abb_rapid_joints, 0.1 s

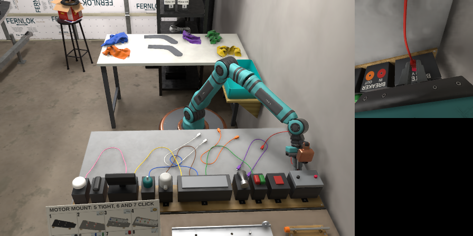R joints -41 22 81 -26 48 46, 808 553 65, 59 8 -81, -13 99 0, 13. Camera 1807 1 1209, -76 -6 -65, -9 100 1
MoveAbsJ [-41.0,22.4,80.9,-26.1,47.9,46.4], vmax, fine, tool0;
g_MoveTo 13.2;

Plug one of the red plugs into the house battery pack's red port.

MoveAbsJ [-40.9,22.7,81.1,-26.3,47.6,46.6], vmax, fine, tool0;
g_MoveTo 0.1;
